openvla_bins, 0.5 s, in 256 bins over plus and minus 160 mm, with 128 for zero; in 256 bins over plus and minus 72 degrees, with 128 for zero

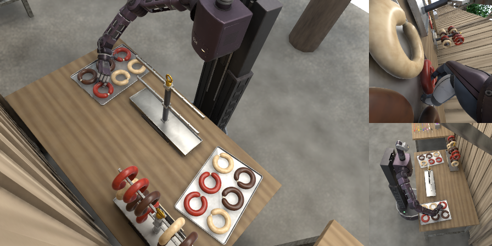R -435 -211 1384, -46 77 43, 49 63 -61, 23, tips 11 15 104, 13 64 106, 5 37 62, -8 34 56, -18 33 50. Base. Camera 1158, 12 -50 -86

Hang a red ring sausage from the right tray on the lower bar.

128 128 128 128 128 128 42 128 134 128 128 121 128 128 128 128 128 128 128 128 128 128 128 128 128
